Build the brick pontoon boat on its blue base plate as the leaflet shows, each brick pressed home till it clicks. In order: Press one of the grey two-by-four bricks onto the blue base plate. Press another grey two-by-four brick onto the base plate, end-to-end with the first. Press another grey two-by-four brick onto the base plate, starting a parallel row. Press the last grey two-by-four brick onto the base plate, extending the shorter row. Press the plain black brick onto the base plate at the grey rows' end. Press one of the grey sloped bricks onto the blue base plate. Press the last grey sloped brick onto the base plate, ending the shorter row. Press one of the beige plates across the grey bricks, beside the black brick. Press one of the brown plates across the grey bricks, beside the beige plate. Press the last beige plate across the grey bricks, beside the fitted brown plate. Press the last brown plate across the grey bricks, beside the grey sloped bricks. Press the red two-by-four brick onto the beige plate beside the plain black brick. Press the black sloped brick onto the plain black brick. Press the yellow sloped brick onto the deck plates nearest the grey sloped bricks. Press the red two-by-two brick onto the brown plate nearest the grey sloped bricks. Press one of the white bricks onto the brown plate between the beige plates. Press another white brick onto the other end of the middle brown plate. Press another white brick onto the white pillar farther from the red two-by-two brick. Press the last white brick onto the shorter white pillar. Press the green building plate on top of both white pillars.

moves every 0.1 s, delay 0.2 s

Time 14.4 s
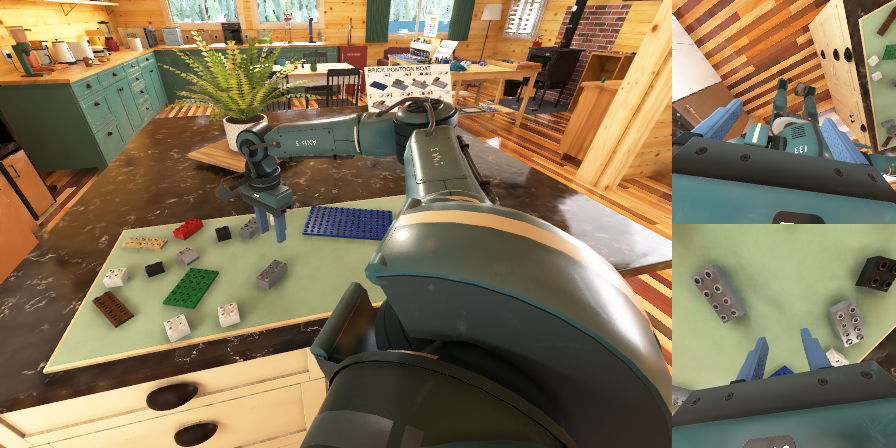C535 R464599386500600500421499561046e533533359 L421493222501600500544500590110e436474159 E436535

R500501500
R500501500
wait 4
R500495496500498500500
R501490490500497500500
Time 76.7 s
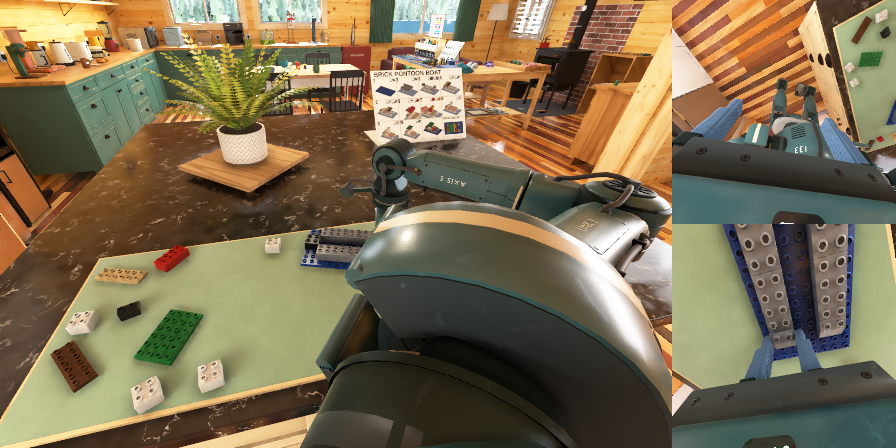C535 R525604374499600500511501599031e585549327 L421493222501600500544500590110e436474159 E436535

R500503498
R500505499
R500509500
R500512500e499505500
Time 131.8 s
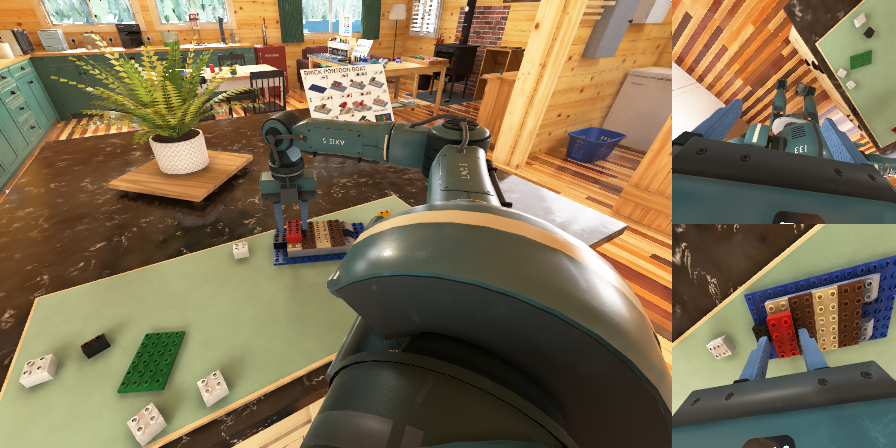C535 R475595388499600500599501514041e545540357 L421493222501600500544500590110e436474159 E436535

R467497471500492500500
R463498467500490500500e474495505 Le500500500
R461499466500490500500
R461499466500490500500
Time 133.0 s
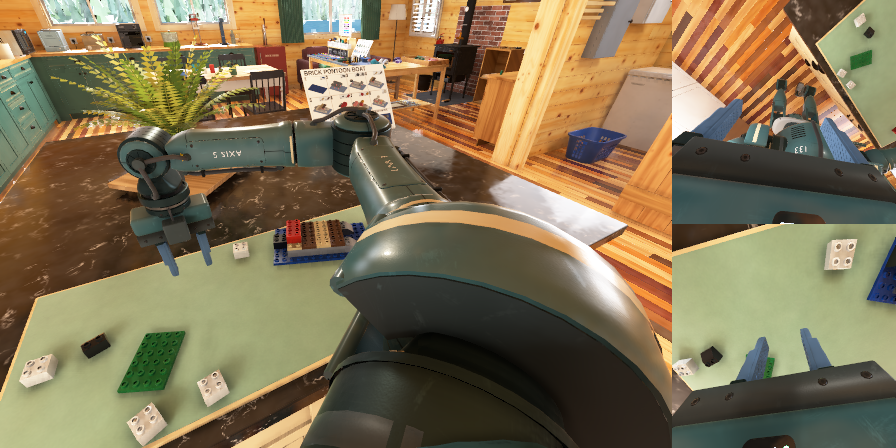C535 R433591349500600500586500551046e508537359 L421493222501600500544500590110e437474159 E436535

R461502465500490501500
R463504467500490501500
R466506470500491501500
R472509475500492500500
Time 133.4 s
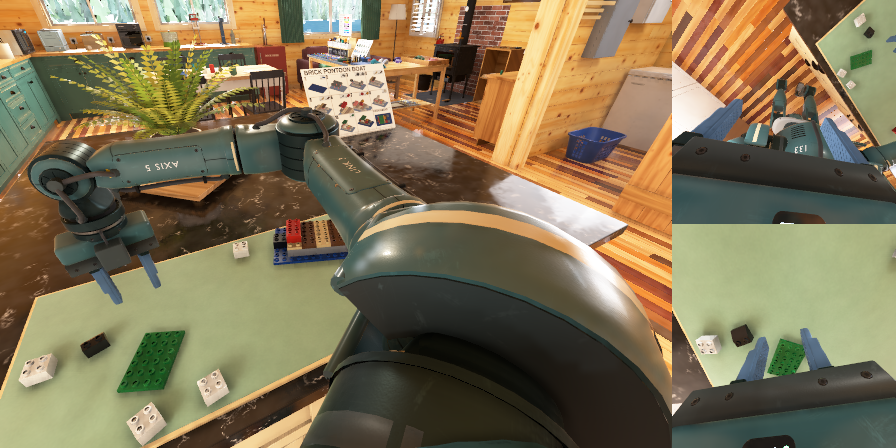C535 R418591336500600500579500561046e489536353 L421492222501600500544500590110e437474159 E436535

R478511481500494500500
R488512489500496500500
R496511496
R499507499
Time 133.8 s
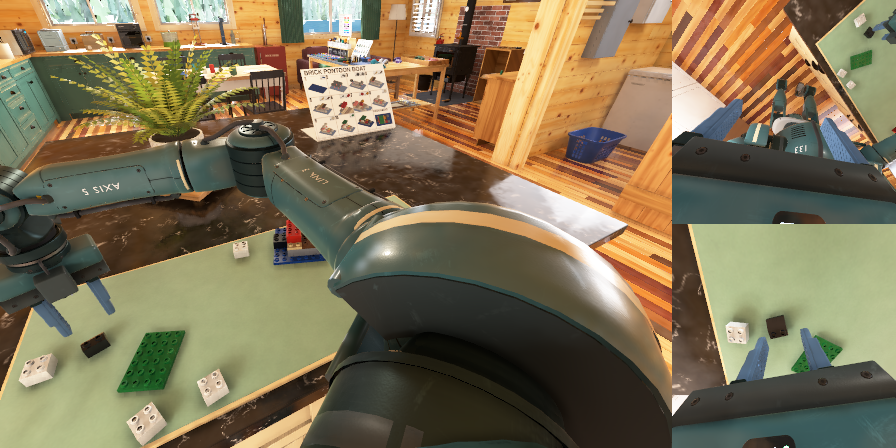C535 R405594324500600500570500571046e476538345 L421492222501600500544500590110e437474159 E436535

hold
hold
hold
hold
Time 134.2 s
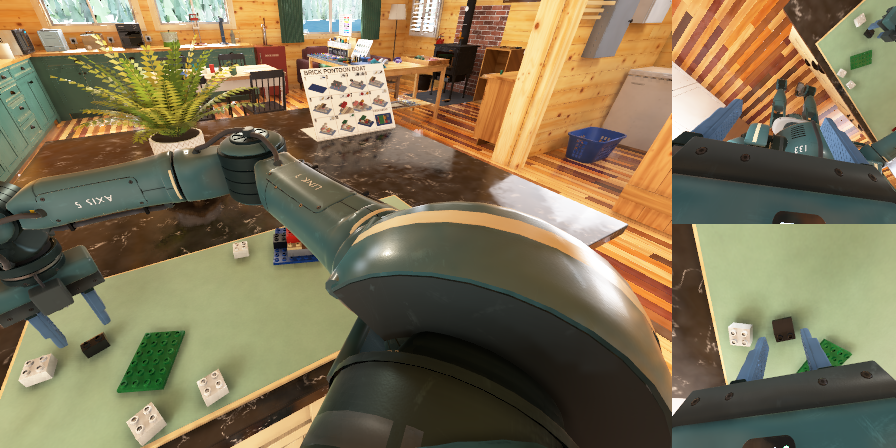C535 R402598322500600500568500573046e474539344 L421492222501600500544500590110e436474159 E436535

R500506500
R499512500500499500500
R499514500
R500512500
R500509500
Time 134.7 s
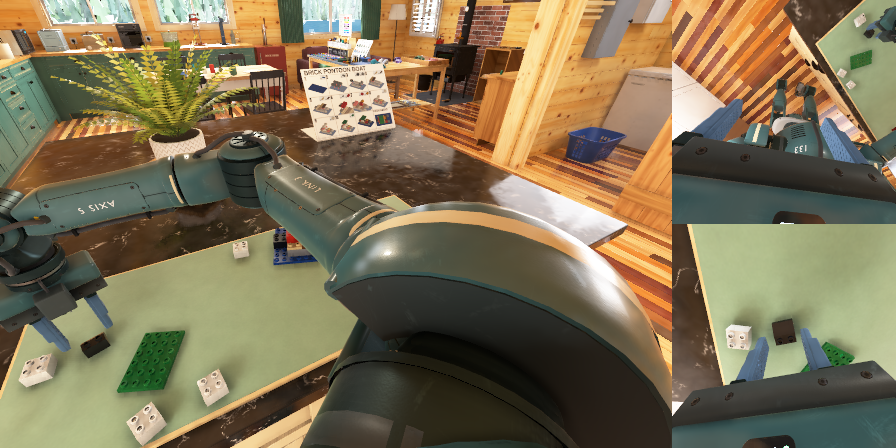C535 R402601322500600500568500573046e474540344 L421492222501600500544500590110e437474159 E436535

R500507500500500501460
R500505500500500500460
R501504500500500500460
R500502500500500500465
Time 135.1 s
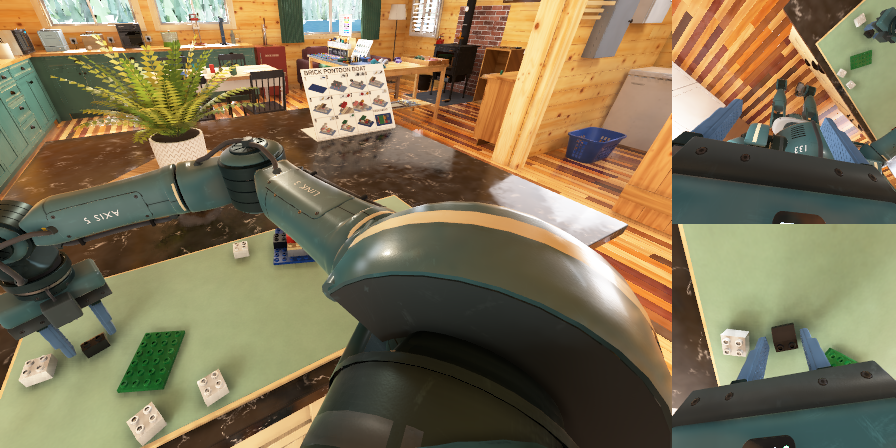C535 R402605322499600500568500573040e474542344 L421492222501600500544500590110e437474159 E436535

hold
hold
R501493500500498500500
R502483502500496500500
R506471507500493500500
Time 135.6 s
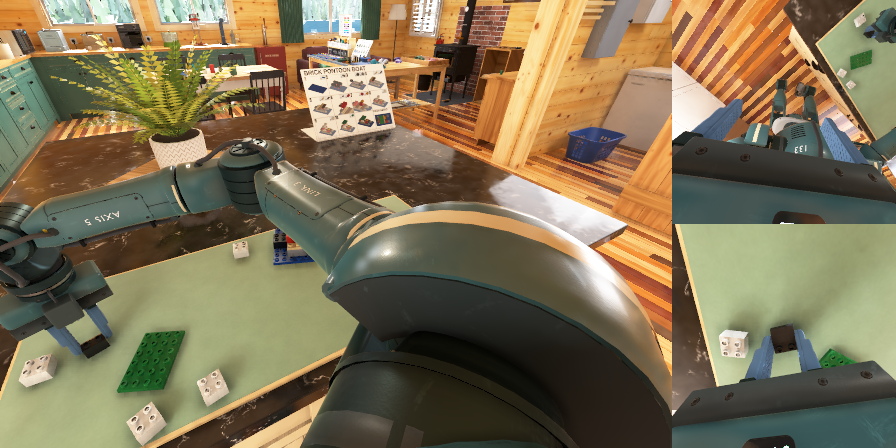C535 R402605322500600501568500573031e474543344 L421492222501600500544500590110e436474159 E436535

R513466513500491500500
R523467523500488500500
R531474531499487500500
R535483535499487500500
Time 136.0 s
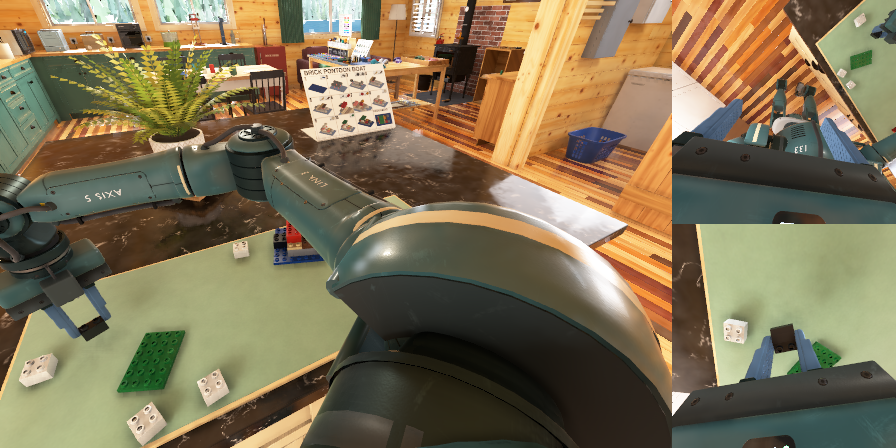C535 R405595325499600501561500579031e478538346 L421492222501600500544500590110e437474159 E436535

R538490537500486499500e542494518
R538495538500486499500
R538498538500487500500
R539500539500487500500
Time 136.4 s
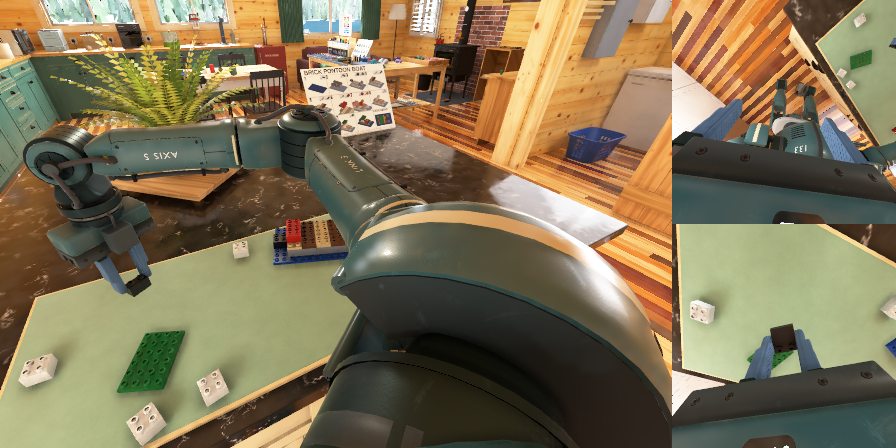C535 R417587337499600500546501589031e494535355 L421492222501600500544500590110e436474159 E436535

R540501538500487500500
R539501538501486499500
R539500538501486499500
R539500538500487500500
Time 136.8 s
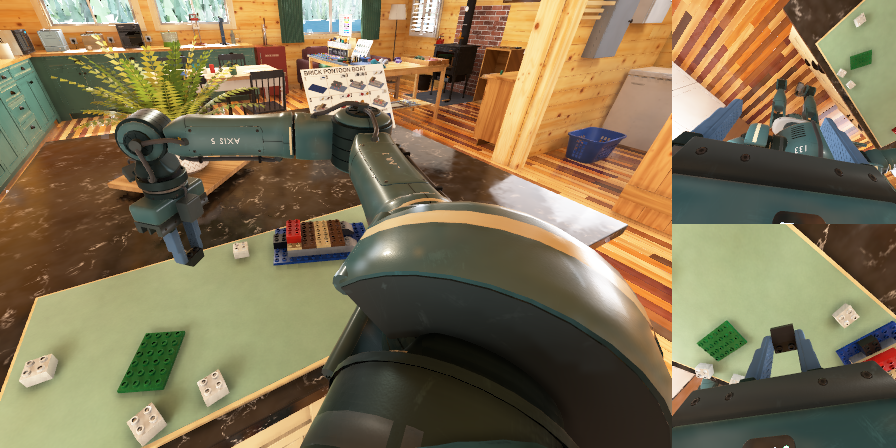C535 R436586356498600500525501597031e512536359 L421493222501600500544500590110e436474159 E436535

R539501538500487500500
R538502538500487500500
R535502535500487500500
R531504530500489499500
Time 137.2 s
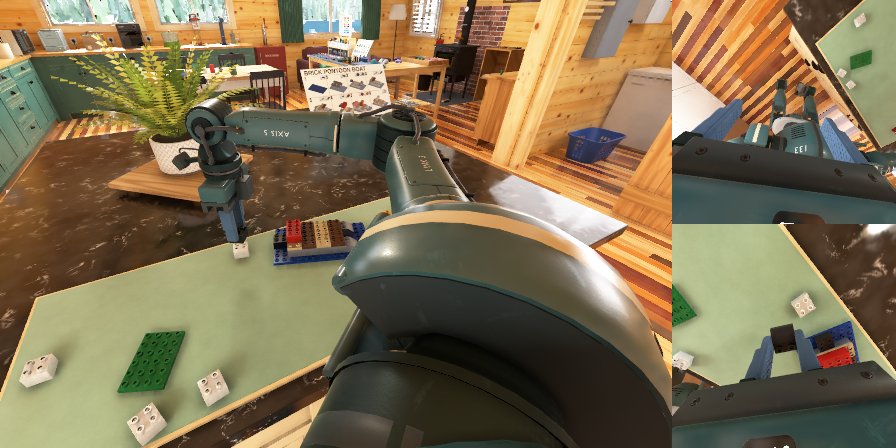C535 R453587372498600500505500600031e528537360 L421493222501600500544500590110e436474159 E436535

R525506524500491499500
R515507515500494500500
R507508507
R502506502501499500500
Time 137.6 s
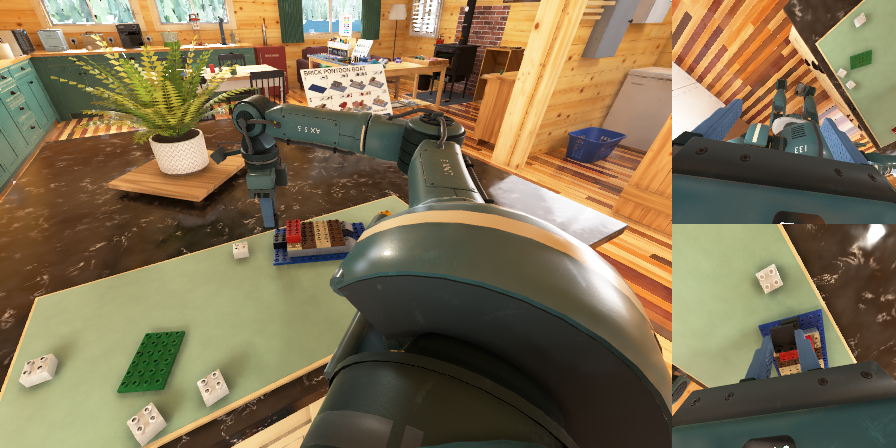C535 R465588385499600499489501599031e536539359 L421493222501600500544500590110e436474159 E436535

hold
hold
hold
hold
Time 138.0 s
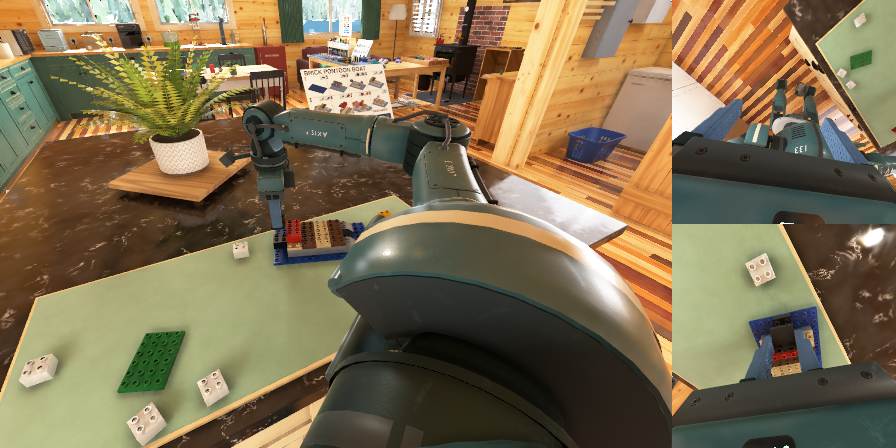C535 R467591387499600500486500599031e538539359 L421493222501600500544500590110e436474159 E436535

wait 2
R499503499
R499507499
R500511499
R500513500
R500512500
R500509500
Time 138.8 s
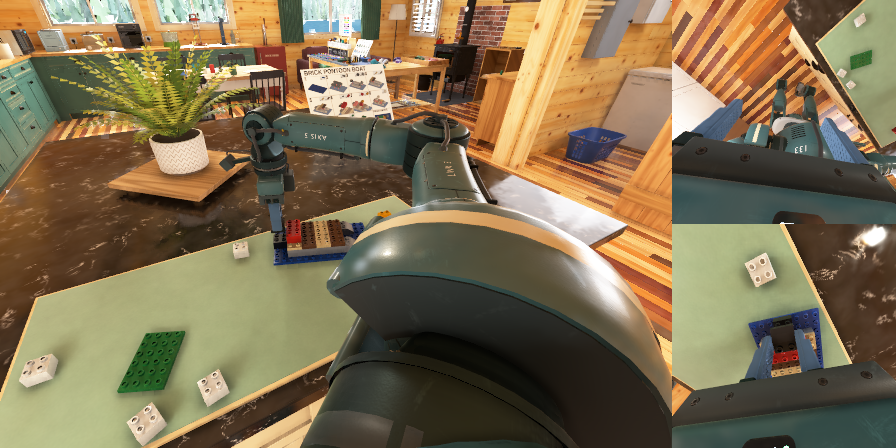C535 R467593387499600500486500599031e538540359 L421493222501600500544500590110e437474159 E436535

R500507500
R501506500
R501504500
R502502500
